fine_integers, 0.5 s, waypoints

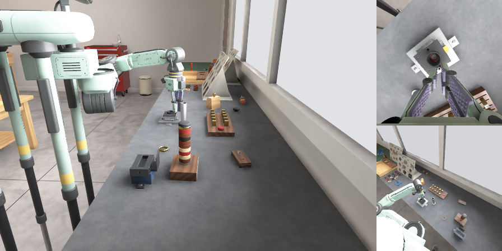R 547 165 64, 0 0 -100, 76 65 0, 8. Base. Camera 377 -976 417, 18 92 -36, 98 -20 0
54679,16550,6442,13156,28501,-40,780,0,0,0

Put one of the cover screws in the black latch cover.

54718,16601,6162,13001,28600,9,558,-2,-3,-1
